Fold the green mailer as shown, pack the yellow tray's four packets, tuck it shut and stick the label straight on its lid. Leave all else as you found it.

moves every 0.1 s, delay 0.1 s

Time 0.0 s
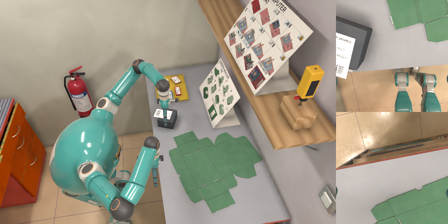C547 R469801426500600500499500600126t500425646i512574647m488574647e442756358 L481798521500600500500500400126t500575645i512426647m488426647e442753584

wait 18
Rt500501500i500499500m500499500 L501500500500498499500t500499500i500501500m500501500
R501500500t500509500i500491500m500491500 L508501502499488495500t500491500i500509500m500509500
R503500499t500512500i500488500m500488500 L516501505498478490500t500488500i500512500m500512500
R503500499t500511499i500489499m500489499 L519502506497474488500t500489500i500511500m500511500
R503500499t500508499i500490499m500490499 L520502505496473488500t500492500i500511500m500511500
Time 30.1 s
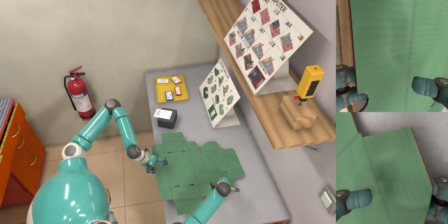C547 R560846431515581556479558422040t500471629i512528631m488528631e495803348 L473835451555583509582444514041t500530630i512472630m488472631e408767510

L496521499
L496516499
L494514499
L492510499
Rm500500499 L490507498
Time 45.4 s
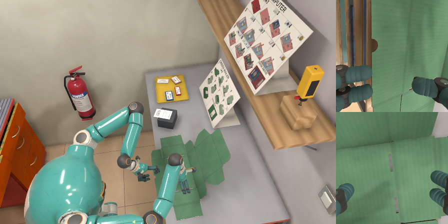C547 R507833426521598501511499401090t500446646i512553647m488553647e469788356 L461836439555583511581444515041t500530630i512472630m488472631e441768504

hold
hold
R499510509 L499502500
R499520519 L499505500
R500524524 L500506501
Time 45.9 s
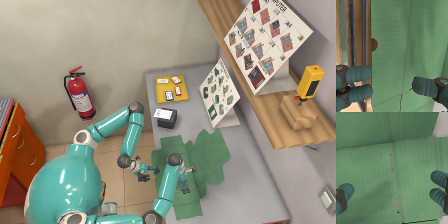C547 R507834427521598501511499401090t500446646i512553647m488553647e468789358 L461837439555583510581444515041t500530630i512472630m488472631e442768504

R500521522 L500505500
R500514513
hold
hold
hold
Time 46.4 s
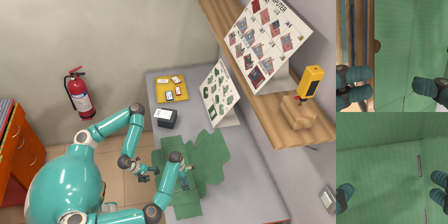C547 R507843436521598501511498401090t500446646i512553647m488553647e467793367 L461839439555583510581444515041t500530630i512472630m488472631e442770504

R500503500 L501516501
R500505500 L503532501
R500507500 L506536501e506524497
R500506500 L510531502e504519499
R500506500 L520518505e499510504
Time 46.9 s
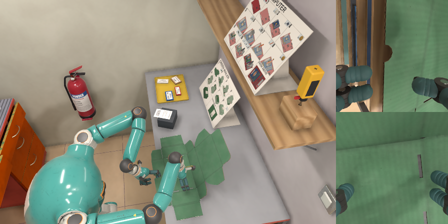C547 R507845436521598501511498401090t500446646i512553647m488553647e467793367 L462850440555583510582444515041t500530630i512472630m488472631e444777503

R499508499 L527506507e496501508
L520498504e496498507
L506501502e498502504
Le499499501
hold
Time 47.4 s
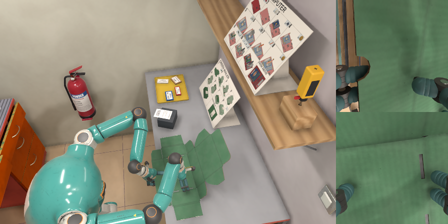C547 R507847436521598500511498401090t500446646i512553647m488554646e467794366 L472854441555583510582444515041t500530630i512472630m488472631e443780506

R500501500m500499500
R500503500 L500500500
R500505500
R500505500
R500505500
Rm500498501
hold
R500506500 L501499500
R500509500 L501494500
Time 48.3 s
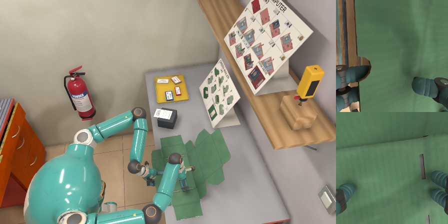C547 R507847436521598500511498401090t500446646i512553647m488554646e467794367 L471854441555583510581444515041t500530630i512472630m488472631e443780506

R500512500m500497502 L500489500
R500513500 L501487500
L503485500i500501500
R500513499m500496502 L505481501500500499500
Rt500498500m500495502 L507476502500500498500
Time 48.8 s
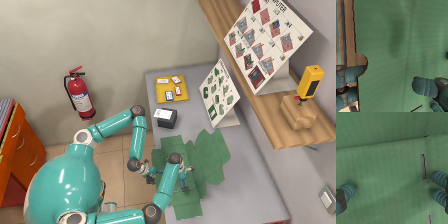C547 R507847436521598500511498401090t500447645i512553647m488555646e467794367 L472848442555583510581444515042t500530630i512470631m488470631e443776507

L513474504499498494500i500503499e494482503
Rm500495502 L519475508498495491500m500503499e494487504
Rt500498500m500495502 L523478513495491489500i500504498m500504498e493496508
Rm500495502 L525484516492488487500i500505498m500505498e493502511
Rm500495502 L525493515490486486500m500507497e496507509
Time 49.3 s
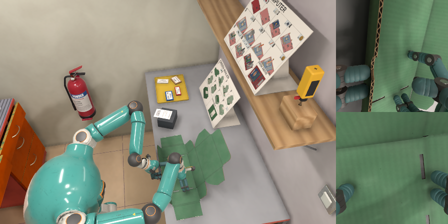C547 R507847436521598500510497401090t500446645i512553647m488554646e466794368 L480835445566574512570433526043t500530630i512471631m488468632e440771510

L525500511488486485500
Rm500494502 L528505503488487484500i500499501m500508498
L529508497489489485500m500507499
L519507496493493490500
Li500498501m500500501
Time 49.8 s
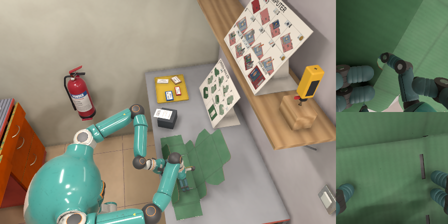C547 R507847436521598499510497401090t500446645i512553647m488554647e467794368 L494835447581557515542427554038t500529630i512474630m488476629e441779510

Lm500497502
Lm500496501
Rm500493502 Li500497502m500497501
Rt500498501
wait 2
Li500496502
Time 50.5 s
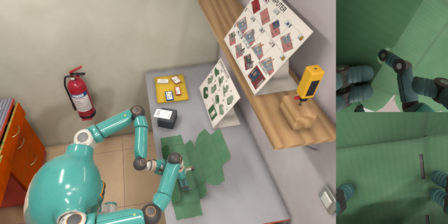C547 R507847436521598500510497401090t500446646i512553647m488553647e467794367 L495835447582555515539427555040t500529630i512473630m488472631e441780510

Rm500493501
Rt500499500
Li500496502
hold
hold
Rt500499500 Li500495502
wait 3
Rm500493502
hold
L499502501501501502500
L487500503506506509500
Rt500500499 L475497504511511516500i500496502e491476508
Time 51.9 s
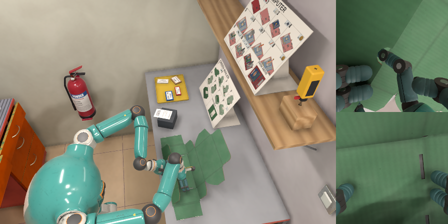C547 R507847436521598500510498401091t500446646i512553647m488553646e467794367 L494835447581556515540427555041t500530630i512471631m488472631e441780510

L473497499514514517500i500498502
Rm500492502 L475501493514516517500i500502499
L477506491513515515500i500504498
Rt500500501 L479507495510513511500
L480508510505508508500
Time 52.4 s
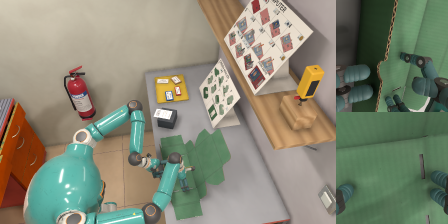C547 R507847436521598499510497401091t500446645i512553647m488554646e466794368 L480835446566574512570433523041t500530630i512470631m488472631e439770510

L482507523501502506500e483497522
L489505518e487495516
Le496498504
Rm500491502
hold
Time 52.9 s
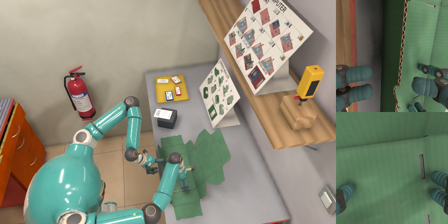C547 R507847436521598500510497401090t500446645i512553647m488554647e467794367 L472837452561579511577438515041t500529630i512472631m488472631e434769517

hold
hold
L502501501
L503501501
hold
hold
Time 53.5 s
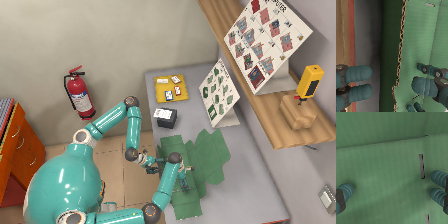C547 R507847436521598499510497401091t500446645i512553647m488554647e467794368 L473838452561579511577438515041t500529630i512472631m488472631e434769517

hold
Rm500490501 L500496513499505512500
L499491526497511523500
Rt500501501 L498490529497517522500
L498493527498521516500
L497495526500525509500
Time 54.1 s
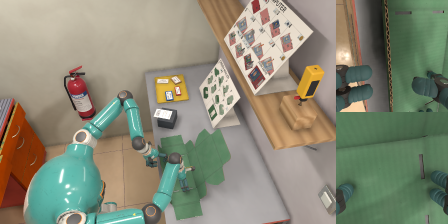C547 R507847436521598500510497401091t500445645i512553647m488553646e467794367 L471835460541591502591459503041t500529630i512472631m488472631e423765528

L496497527500529504500
L495498527501530502500
Rm500491502 L495499526500531501500
L495501524497530498500
Rt500502500 L495502524494527494500
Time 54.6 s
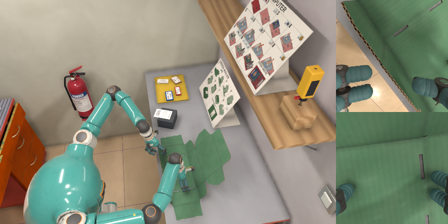C547 R507847436521598500511498401091t500445646i512553647m488553646e467794367 L468833474528595484583468455041t500529630i512472631m488472631e404767540

L495504523491526491500
R500513500m500490502 L495505521489525490500
L495505520489524490500
L495505520489524490500
Rt500501500 L495509511485521489500
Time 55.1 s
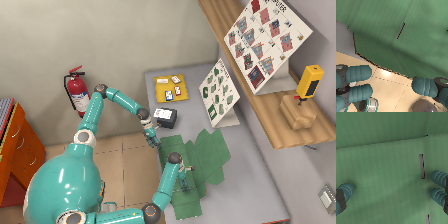C547 R507847436521598500510498401090t500446646i512553647m488554646e467794367 L465834485527585454548447430040t500529630i512472631m488472631e385769546

Rm500489502 L496514497480518490500
L505511493482513492500
L518502496488508494500
L527495496495504497500e526504496
L533493493
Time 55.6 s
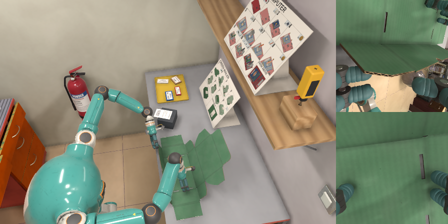C547 R507847436521598500510497401090t500446645i512553647m488554646e467794367 L467837486522563425518422440041t500529630i512472631m488472631e386773547

L534494487500502500500
L533498483501503500500
Rm500489502 L531503480503503501500
L529507478504504501500i500502500
R500512500 L520510475506505501500
